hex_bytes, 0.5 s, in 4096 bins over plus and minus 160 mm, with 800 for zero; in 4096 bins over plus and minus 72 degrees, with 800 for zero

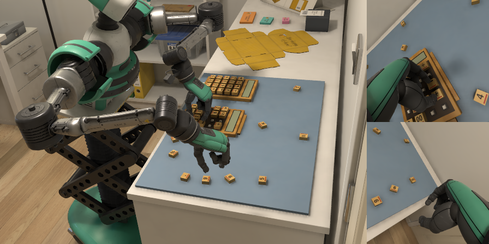R 15 692 848, 1 100 0, 97 -1 26, 15, tips 14 26 125, 15 68 125, 7 44 74, -10 40 66, -21 39 59. L -22 779 1227, -18 98 5, -93 -19 31, 15, tips 15 -25 124, 15 -68 126, 6 -44 72, -10 -40 62, -22 -40 56. Base. Camera 844, -5 55 84, 100 9 0

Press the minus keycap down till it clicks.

800800800800800800D9180080080080080080080080080080080080080080080080782E8A48117FF7FFD6C80080080080080080080080080080180082C7FD80280D800800800
